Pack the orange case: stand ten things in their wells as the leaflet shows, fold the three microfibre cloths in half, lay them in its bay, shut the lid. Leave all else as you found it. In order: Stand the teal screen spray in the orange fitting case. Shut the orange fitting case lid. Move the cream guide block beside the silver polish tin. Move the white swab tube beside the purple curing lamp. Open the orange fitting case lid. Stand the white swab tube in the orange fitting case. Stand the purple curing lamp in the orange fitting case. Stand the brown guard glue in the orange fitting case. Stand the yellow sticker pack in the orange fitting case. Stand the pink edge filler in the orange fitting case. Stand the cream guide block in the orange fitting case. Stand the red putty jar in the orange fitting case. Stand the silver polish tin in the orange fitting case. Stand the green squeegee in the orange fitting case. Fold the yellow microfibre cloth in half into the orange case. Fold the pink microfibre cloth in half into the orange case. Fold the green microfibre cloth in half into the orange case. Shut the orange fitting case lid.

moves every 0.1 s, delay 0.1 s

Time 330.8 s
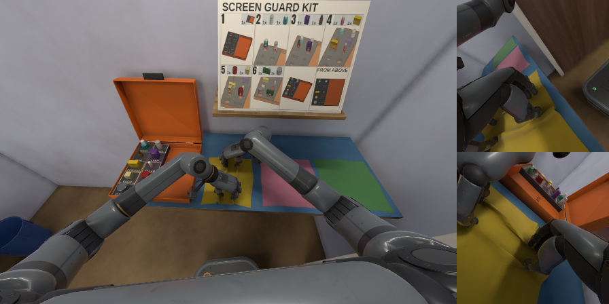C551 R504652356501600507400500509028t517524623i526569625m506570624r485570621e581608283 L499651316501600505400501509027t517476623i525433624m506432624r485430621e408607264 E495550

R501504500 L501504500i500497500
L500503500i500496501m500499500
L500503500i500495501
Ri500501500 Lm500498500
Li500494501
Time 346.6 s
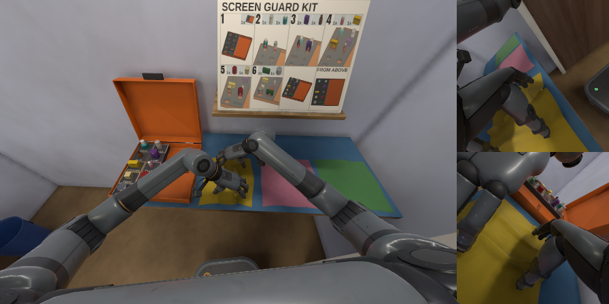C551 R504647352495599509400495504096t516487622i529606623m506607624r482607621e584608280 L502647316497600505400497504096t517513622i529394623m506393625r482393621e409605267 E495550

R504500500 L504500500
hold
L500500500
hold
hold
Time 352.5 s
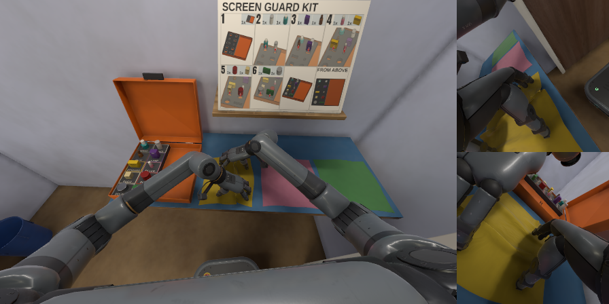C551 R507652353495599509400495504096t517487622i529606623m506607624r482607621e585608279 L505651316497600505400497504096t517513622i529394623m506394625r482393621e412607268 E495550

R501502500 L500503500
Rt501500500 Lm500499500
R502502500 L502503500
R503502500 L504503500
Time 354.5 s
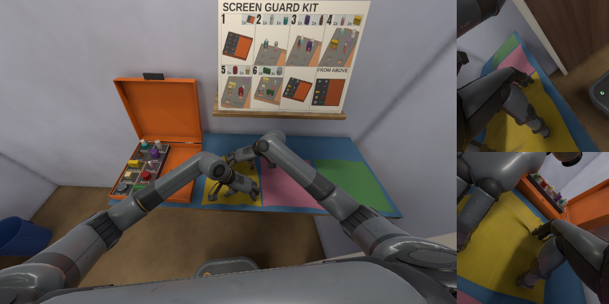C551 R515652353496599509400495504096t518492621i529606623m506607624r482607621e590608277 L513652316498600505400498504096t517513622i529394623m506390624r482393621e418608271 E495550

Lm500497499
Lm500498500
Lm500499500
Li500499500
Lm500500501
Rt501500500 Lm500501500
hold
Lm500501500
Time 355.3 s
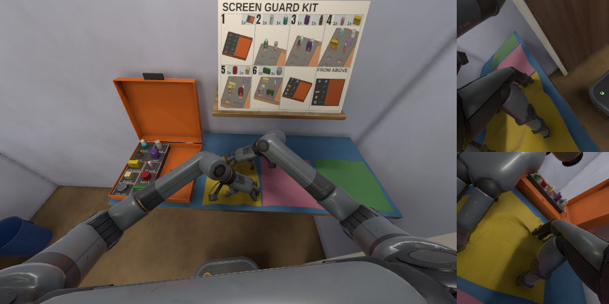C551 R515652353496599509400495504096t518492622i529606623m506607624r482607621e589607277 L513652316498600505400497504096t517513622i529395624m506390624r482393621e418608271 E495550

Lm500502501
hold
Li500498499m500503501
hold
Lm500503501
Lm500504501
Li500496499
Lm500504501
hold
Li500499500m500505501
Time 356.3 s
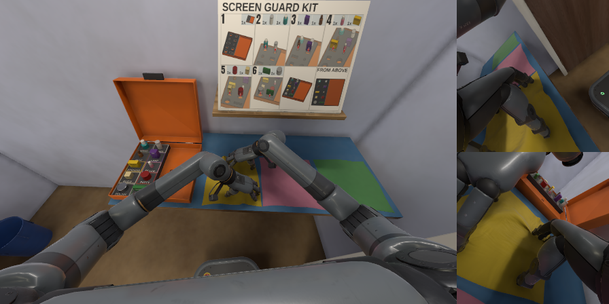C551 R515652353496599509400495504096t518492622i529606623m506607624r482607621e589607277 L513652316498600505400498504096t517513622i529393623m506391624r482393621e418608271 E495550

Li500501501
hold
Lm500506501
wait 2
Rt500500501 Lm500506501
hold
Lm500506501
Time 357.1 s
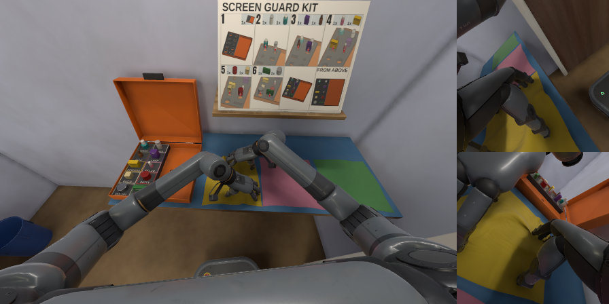C551 R515652353496599509400495504096t518492622i529606623m506607624r482607621e589607277 L514652316498600505400498504096t517513622i529394623m506392624r482393621e418608271 E495550

hold
Lm500506501
Lm500506502
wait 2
R501499499 L498499500m500506501
R501494498 L498495500
R501490497t501499499 L499490501
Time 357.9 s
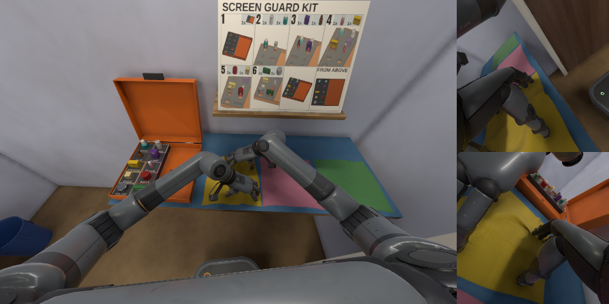C551 R515651352496600509400495504096t518493623i529606623m506607624r482607621e590607276 L513651315497600505400497504096t517513622i529394623m506396625r482393621e417608271 E495550

R500488497t500496499 L500488500m500498499
R497491498500500500500t499495499 L498491499m500495499
R494497500499500498500t499497500 L496496500500500499500
R495500500
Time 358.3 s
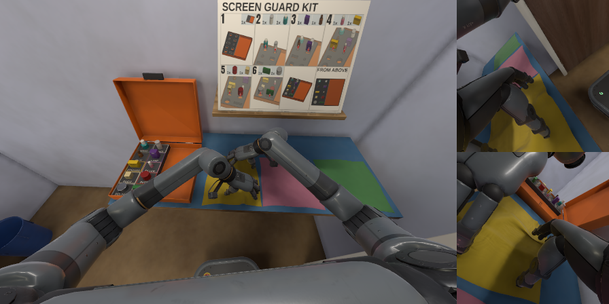C551 R514647351495599509400495504096t518489622i529606623m506607624r482607621e590607276 L513647315497600505400496504096t517513622i529394623m506396625r482393621e417607272 E495550

Rt500499500
hold
hold
hold
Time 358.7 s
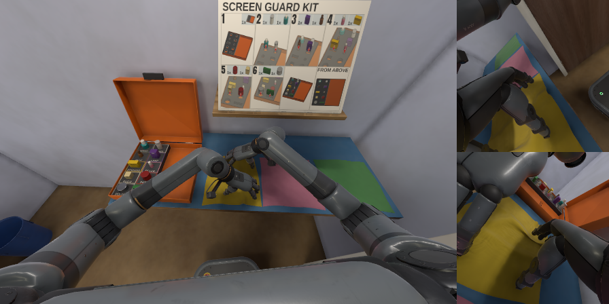C551 R513647351497600508400497504096t517487622i529606623m506607624r482607621e590607277 L512647315498600505400497504096t517513622i529394623m506393625r482393621e416607271 E495550

hold
hold
R492500500500500499500t500511502i500496501m500495500r500496500 L494500500500500499500t500497501i499509502m500504500r500504500
R485499501499500498500t500516502i499491502m500489501r501490500 L488499500500500498500t500491502i499514502m500509500r501510500
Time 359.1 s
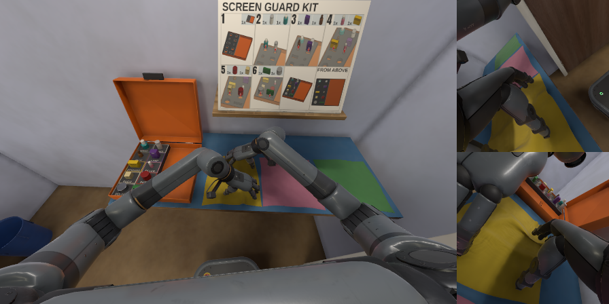C551 R513647351497600508400497504096t517487622i529606623m506607624r482607621e589607278 L512647315498600505400498504096t517513622i529394623m506393625r482393621e416607271 E495550

R482499501499500498500t500517501i499489501m500487500r501489500 L485499500500500498500t500489502i499515501m500512500r501511500
R483499501500500498500t500513500i499487500m500487500r501490499 L485500500t500489501i499511500m500512500r501511500
R487500500t500512500i499490500m500488500r501489500 L489501500500500499500t500489500i499510500m500512500r501511500
R492500500500500499500t500513500i499489500m500488500r501489500 L494500500t500490500i499511500m500512500r501511500
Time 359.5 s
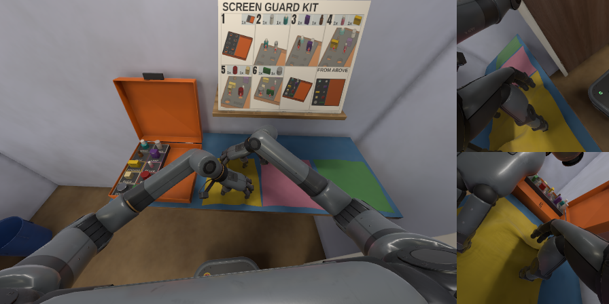C551 R506647352500600507400500504068t517506623i528591625m506592624r483594621e585607281 L506647315500600505400500504075t517501624i527411625m506407625r483406621e411607267 E495550

R496500500t500509500i499489500m500488500r501488500 L497500500t500490500i499511500m500512500r501511500
Rt500506500i499490500m500489500r501489500 L498500500t500490500i499509500m500512500r501512500
Ri500496500m500495500r501490500 Lt500490500m500505500r501510500
Ri500495500m500496500r500495500 L500500500t500492500m500505500r500505500
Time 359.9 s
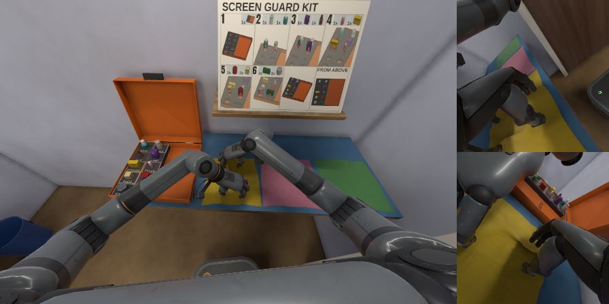C551 R504647352501600507400501504044t517517624i526579625m506578624r484580621e584607282 L504647315501600505400501504049t517488624i526424625m506422625r484420621e410606267 E495550

Rt500505499i500496499r500497500 Lt500496499i500505499r500503500
Rt499500500i500497500 Lt500501500i500500499
Rt500505500i500496500m500498500r500499500 Lt500498500i500501500
Rt500499500i500499500m500499500 Li500498500
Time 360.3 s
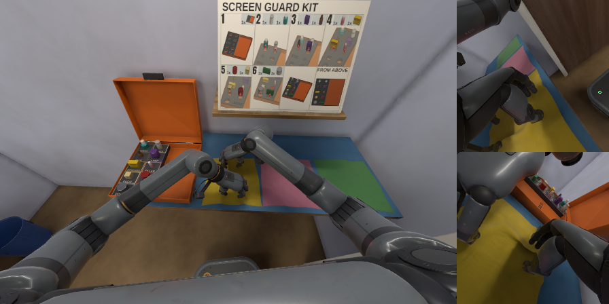C551 R504647352501600507400501504039t517520623i526575625m506575624r485576621e584607282 L505647315501600505400500504042t517484624i526426624m506425625r485425621e410606267 E495550

Rt500499500m500501500 Lt500498500
Ri500501500m500501500 Li500499500
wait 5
R501501502 L500501500
R501502504 L500503499
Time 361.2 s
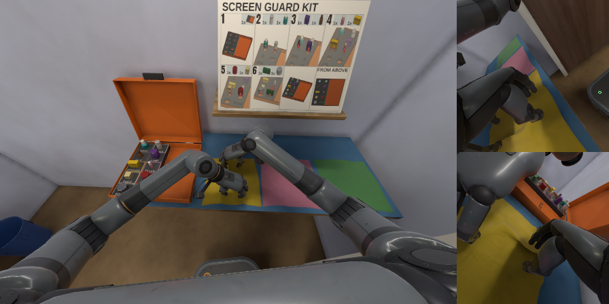C551 R504647352501600507400501504039t517519623i526575625m506575624r485576621e584607282 L505647315501600505400500504040t517482624i526425625m506425625r485425621e410606267 E495550

R502504505 L499505499
R502506506500500501500 L499507499
R501507505 L499508499
R501507502 L500507499
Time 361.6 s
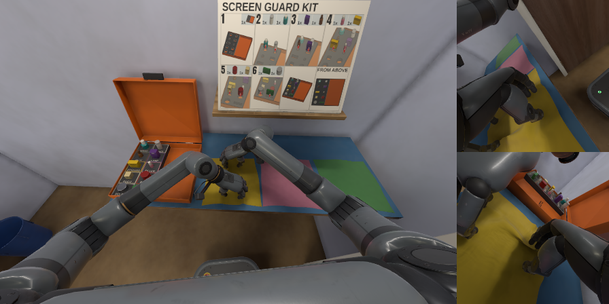C551 R505649354500600507400500504039t517519623i526575625m506575624r485576621e583607283 L504649315501600505400500504040t517482624i526425625m506425625r485425621e410607266 E495550

R501507500 L500506500
R500506500 L500505500
R500504500 L500504500
R500504500 L500504500
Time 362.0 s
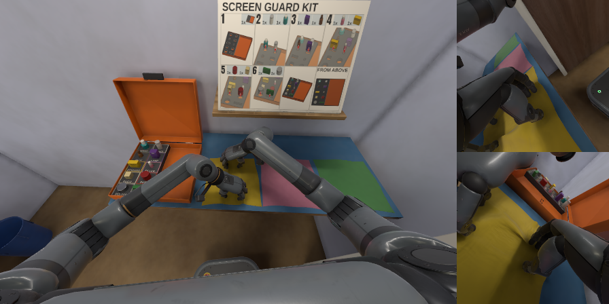C551 R505652355500600507400500504039t517519623i526574625m506575624r485576621e583607283 L504652315501600505400501504040t517482624i526425625m506425625r485425621e411608265 E495550

R500504500i500501500
Lt500499500
hold
Lt500498500
Rt500503500i500498500m500498500r500497500 Lt500496500i500502501m500503500r500503500
Rt500505500i500496500m500496500r500495500 Lt500494500i500504500m500505500r500506500
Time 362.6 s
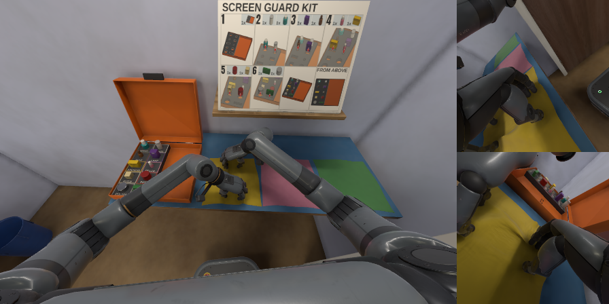C550 R505652355500600508400500504039t517518623i526574624m506575624r485575621e583607283 L505652315501600505400501504040t517482624i526426625m506425625r485425621e411608266 E495550

Rm500496500r500495500 Li500505500m500505500
Ri500495500m500495500r500495500 Lt500495500i499506500m500505500r500506500
Rt500505500m500495500r500495500 Lt500494500m500505500r501506500
Ri499495500m500495500r500495500 Lt500494500i500501500m500505500r501506500
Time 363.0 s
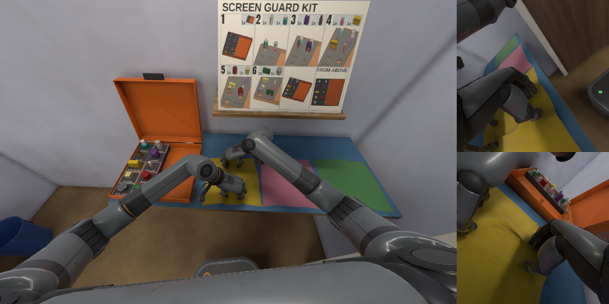C550 R505652355500600508400499504034t516520624i526572625m506570624r485569621e582607283 L505651315502600505400501504031t517477624i526428625m506432625r486433621e411608266 E495550

Rt501505500i499494500m500495500r500495500 Lt500494500m500505500r501506500
Rt501506500i499493500m500495500r500495500 Lt500494500m500505500r501506500
Rt501506500i499493499m500495500r500495500 Lt500494500m500505500r501506500
Rt500506500i499492499m500495500r500494500 Lt500493499m500505500r501506500
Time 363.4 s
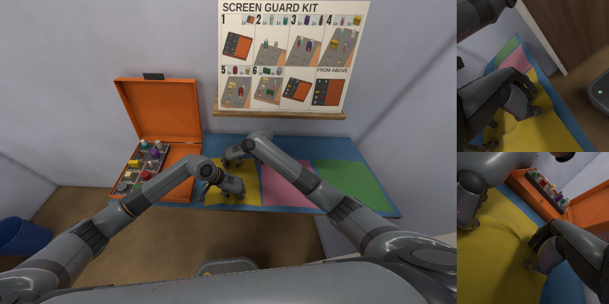C550 R505652355499600508400499504025t517525624i526570626m506565625r486562621e583607283 L505651315501600505400501504025t516474624i526427625m506438625r486440621e411608266 E495550

Rt500505500i499491499m500495500r500494500 Lt500492499m500505500r501506500
Rt500506500m500494500r501494500 Lt500491499m500506500r501506500
Rt500507500i500498500m500494500r501494500 Lm500506500r501506499
Rt500507499i500498499m500494499r501494500 Lt501495500m500506500r501506499
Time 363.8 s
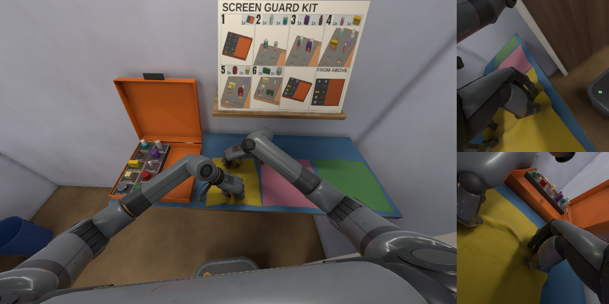C550 R505651355499600507400499504017t517529624i525566626m506559625r487555621e583607283 L505651315501600505400501504014t516466624i526427625m506444625r487447621e411608266 E495550

Rt500508499m500493499r501494500 Lt501495500m500506500r500505500
Rt500508499m500494499r501494500 Lt501494500m500506500
Rm500494500 Lt500493499m500505499
Rt500505500i500499500m500494499 Lt500492499
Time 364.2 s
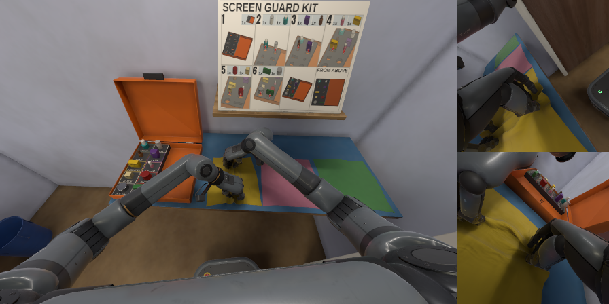C550 R505652355499600508400499504008t516536624i525566625m506555625r487549622e583607283 L505651315501600505400501504009t516465625i526427625m506450625r487452621e411608266 E495550

Rt500505500m500499499 Lt500491499
Rt500505500
Rt500506500 Lt501491499i500503500r500496500
Rt500506500 Lt501489497i500506499m500504498r500495500
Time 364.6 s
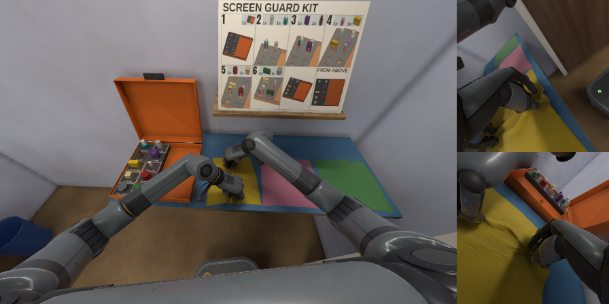C550 R505652355499600508400499504003t516540624i525566625m506555625r487548621e583607283 L505651315501600505400501504007t516463626i526428625m506450626r487452621e411608266 E495550

Rt501504499i500497499m500498499r499506500 Lt502485495i499508498m500506497
Rt501508497i499494499m500495499r500505500 Lt502484494i499507498r500499500
Rt502511495i499492498m500494498
Rr500501500
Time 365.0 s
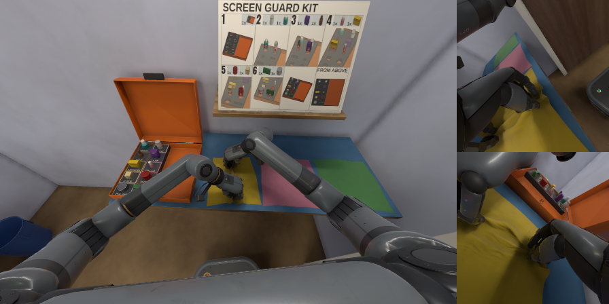C550 R505652355500600508400499504000t517544623i525563625m506555625r487552621e583607283 L504651316500600506400500504001t517460624i525436623m506450626r487448621e411607266 E495550

hold
Rt500506498 Lt501488496
hold
hold
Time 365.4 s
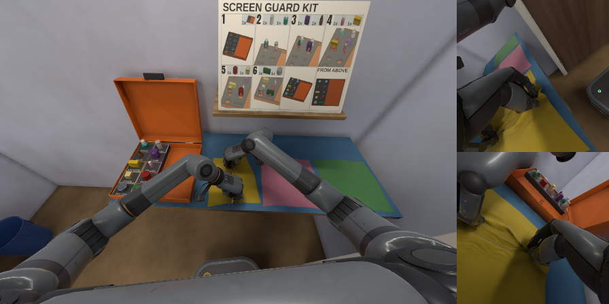C550 R505652355499600508400499504000t518550621i525561624m506554625r487552621e583607283 L504652315501600506400500504000t517458624i525436623m506450626r487449621e411607266 E495550

hold
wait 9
Rt501507497i499494498m500495498 Lt501483494i500503500m500507497
Rt501513494i499491497m500493497 Lt502477491i500506499m500509496
Ri499491497
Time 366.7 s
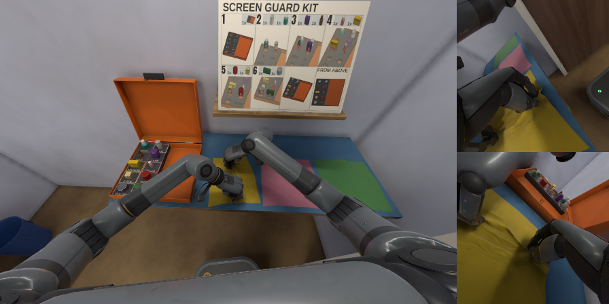C550 R505652355499600507400499504000t518551621i525560624m506553625r487552621e583607283 L504652315501600506400501504000t518456623i525438623m506450625r487449621e411607266 E495550

hold
Li500505498m500508496
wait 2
R503502500 L500502499
R503501499 L500500499
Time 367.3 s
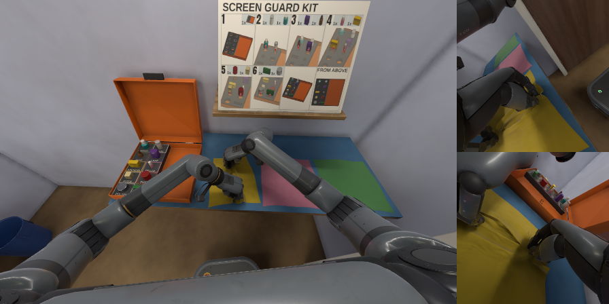C550 R505652355499600507400499504000t517553620i525561624m506552625r487552621e583607283 L505652315501600506400501504000t518453623i525437623m506451625r487449621e411608266 E495550

R502498499 L500497498
R502494498 L500494497
R501491497 L500492497
R500492496 L500491497
